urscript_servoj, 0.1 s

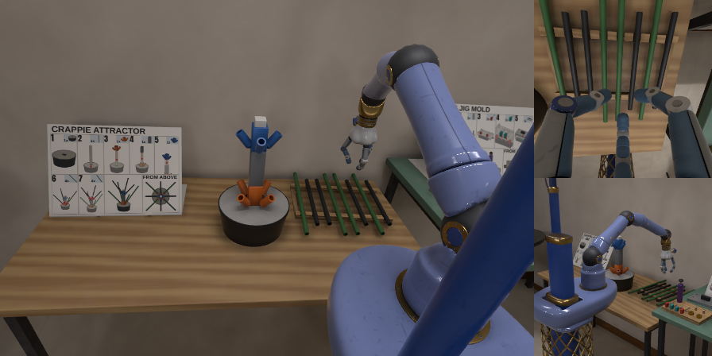R joints -3 53 -23 71 19 55 105, 643 -116 198, 6 -6 -100, -59 -81 1, 36, tips 0 -26 146, 22 13 146, -22 13 146. Torso joints 568. Base. Camera -218 419 704, 82 -20 -53, -19 -98 8
servoj([-0.0545, 0.9278, -0.4075, 1.2474, 0.3361, 0.9646, 1.8269])
rq_move(191)
set_thumb([0.000, -0.026, 0.146])
set_index([0.022, 0.013, 0.146])
set_middle([-0.022, 0.013, 0.146])
set_torso([0.568])
set_base([0.000, 0.000, 0.0000])

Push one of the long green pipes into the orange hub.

servoj([-0.0233, 1.0286, -0.3188, 1.1994, 0.3162, 0.9185, 1.6267])
rq_move(188)
set_thumb([0.000, -0.027, 0.146])
set_index([0.023, 0.014, 0.147])
set_middle([-0.023, 0.013, 0.147])
set_base([0.000, 0.000, 0.0001])
